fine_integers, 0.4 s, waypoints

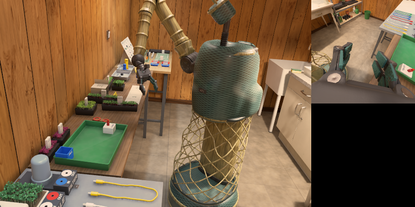R 493 -169 1046, 20 79 -57, 91 -37 -19, 68. Base. Camera 1454 908 1575, -63 -67 -39, -74 66 6
49290,-16903,104565,-19893,-12061,-8645,6765,0,0,0

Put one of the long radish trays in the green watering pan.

49799,-32141,102290,-22295,-11641,-9390,6764,0,0,0
